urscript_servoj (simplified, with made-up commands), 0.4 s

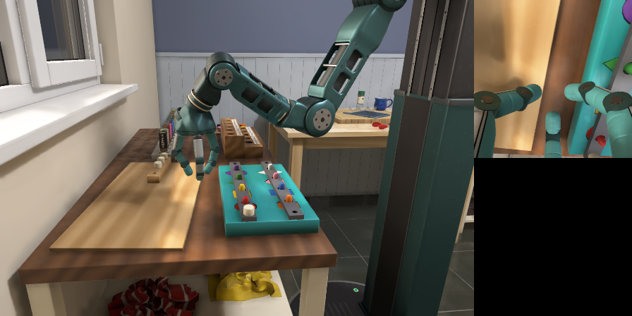R joints -16 24 99 -23 -92 -147, 530 91 886, -3 2 -100, -91 41 4, 32, tips 0 -24 152, 21 12 152, -21 12 153. Torso joints 668. Base. Camera 517 827 1154, -10 -95 -31, -99 11 1
servoj([-0.2858, 0.4199, 1.7290, -0.4094, -1.6115, -2.5641])
rq_move(200)
set_thumb([0.000, -0.024, 0.152])
set_index([0.021, 0.012, 0.152])
set_middle([-0.021, 0.012, 0.153])
set_torso([0.668])
set_base([0.000, 0.000, 0.0000])

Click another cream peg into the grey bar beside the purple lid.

servoj([-0.0834, 0.5122, 1.5487, -0.3332, -1.4599, -2.6628])
rq_move(201)
set_middle([-0.021, 0.013, 0.153])
